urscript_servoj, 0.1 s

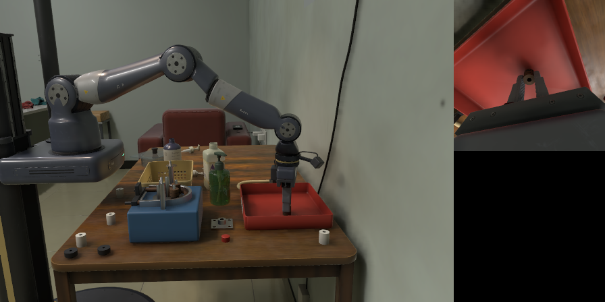R joints 14 82 34 0 64 2, 689 -150 32, 0 0 -100, -27 -96 0, 22. Torso joints 537. Base. Camera 505 -1097 414, 2 97 -23, 100 -2 -2
servoj([0.2359, 1.4296, 0.5901, 0.0019, 1.1210, 0.0336])
rq_move(204)
set_torso([0.537])
set_base([0.000, 0.000, 0.0000])

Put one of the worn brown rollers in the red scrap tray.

servoj([0.2362, 1.4342, 0.5913, 0.0010, 1.1158, 0.0339])
rq_move(172)
set_base([0.000, 0.000, 0.0001])
